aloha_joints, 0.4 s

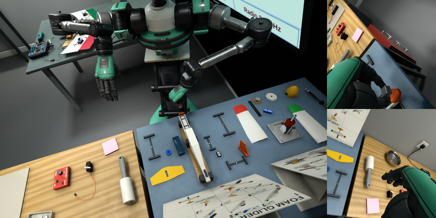R joints 130 56 -103 117 -97 78 -118, 471 -164 334, 0 0 -100, 100 0 0, 96, tips 15 -12 123, 21 106 124, 4 106 125, -13 107 122, -28 104 102. L joints 91 54 -96 119 84 -54 -16, 415 81 120, 13 16 -98, -20 97 13, 4, tips 15 -34 124, 16 -61 126, 7 -45 63, -10 -43 56, -22 -42 51. Torso joints 312. Base. Camera 984 132 861, -59 -14 -79, -5 99 -14
[1.588, 0.938, -1.668, 2.080, 1.465, -0.938, -0.277, 0.05, 0.015, -0.034, 0.124, 0.016, -0.061, 0.126, 0.007, -0.045, 0.063, -0.010, -0.043, 0.056, -0.022, -0.042, 0.051, 2.262, 0.980, -1.799, 2.043, -1.687, 1.361, -2.064, 1.00, 0.015, -0.012, 0.123, 0.021, 0.106, 0.124, 0.004, 0.106, 0.125, -0.013, 0.107, 0.122, -0.028, 0.104, 0.102, 0.312, 0.000, 0.000, 0.000]

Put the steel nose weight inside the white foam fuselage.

[1.575, 0.867, -1.700, 1.909, 1.494, -0.924, -0.279, 0.00, 0.016, -0.040, 0.123, 0.016, -0.053, 0.124, 0.007, -0.044, 0.065, -0.010, -0.042, 0.058, -0.021, -0.041, 0.053, 2.265, 0.979, -1.797, 2.047, -1.687, 1.364, -2.061, 1.00, 0.015, -0.012, 0.123, 0.021, 0.106, 0.124, 0.004, 0.106, 0.125, -0.013, 0.107, 0.122, -0.028, 0.104, 0.102, 0.312, 0.000, 0.000, 0.000]
